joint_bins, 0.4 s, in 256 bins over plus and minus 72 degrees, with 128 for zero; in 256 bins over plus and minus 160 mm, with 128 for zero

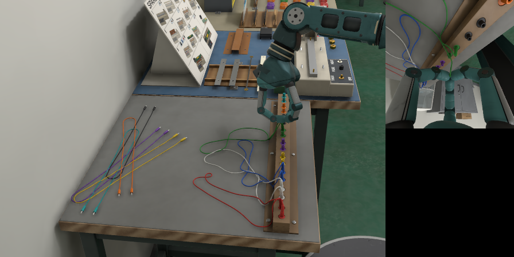R joints 18 -12 103 29 -73 160, 311 13 73, -23 33 -92, -97 -13 20, 1, tips 0 -9 135, 9 5 135, -7 4 136. Torso joints 833. Base. Camera 349 978 677, 16 -83 -54, -99 -16 -6

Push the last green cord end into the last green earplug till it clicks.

128 129 125 128 130 129 4 128 128 128 128 128 128 128 128 128 128 128 128 128
